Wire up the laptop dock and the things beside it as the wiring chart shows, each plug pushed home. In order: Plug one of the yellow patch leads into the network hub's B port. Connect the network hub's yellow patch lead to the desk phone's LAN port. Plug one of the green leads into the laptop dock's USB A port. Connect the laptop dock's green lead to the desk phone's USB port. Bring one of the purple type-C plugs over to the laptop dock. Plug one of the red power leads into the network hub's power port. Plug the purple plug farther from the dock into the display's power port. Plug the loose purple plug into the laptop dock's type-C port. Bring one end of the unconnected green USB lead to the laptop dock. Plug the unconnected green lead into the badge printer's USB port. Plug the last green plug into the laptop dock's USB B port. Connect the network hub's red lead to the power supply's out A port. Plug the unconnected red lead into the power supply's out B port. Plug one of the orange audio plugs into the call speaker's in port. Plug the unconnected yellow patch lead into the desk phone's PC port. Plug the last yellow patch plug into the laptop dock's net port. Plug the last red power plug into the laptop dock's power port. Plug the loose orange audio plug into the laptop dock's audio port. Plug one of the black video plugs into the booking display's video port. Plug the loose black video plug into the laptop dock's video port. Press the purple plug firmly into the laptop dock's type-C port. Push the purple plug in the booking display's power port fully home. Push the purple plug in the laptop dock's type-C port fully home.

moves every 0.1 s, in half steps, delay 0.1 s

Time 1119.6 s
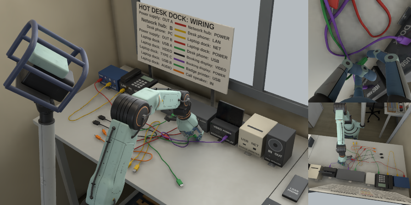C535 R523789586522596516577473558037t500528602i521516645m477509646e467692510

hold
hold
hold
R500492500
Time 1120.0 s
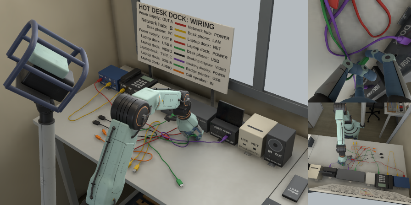C535 R523789586522596516577473558034t500528602i519513646m480511646e467692510

R500484500
R501476502
R503472505
R503474505
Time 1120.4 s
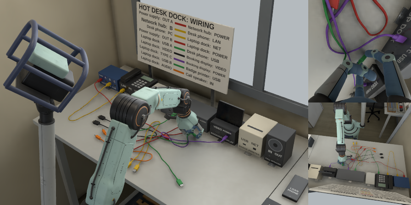C535 R523786587522596516577473558034t500528602i519513646m480511646e467691509

R504480502i500499500
R503490501
hold
hold
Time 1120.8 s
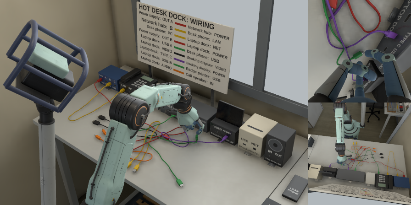C535 R524781587522596516576473558034t500528602i519512646m480511646e467690509

hold
hold
hold
hold
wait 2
